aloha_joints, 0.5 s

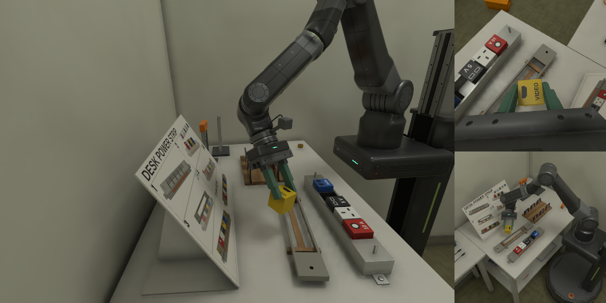R joints -28 52 72 41 63 59, 514 336 115, -27 52 -81, 81 58 10, 44. Torso joints 489. Base. Camera 651 807 418, -1 -93 -37, -100 3 -6
[-0.493, 0.904, 1.254, 0.714, 1.098, 1.030, 0.40, 0.489, 0.000, 0.000, 0.000]

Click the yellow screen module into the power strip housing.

[-0.656, 0.874, 1.277, 0.324, 1.392, 0.541, 0.27, 0.489, 0.000, 0.000, 0.000]
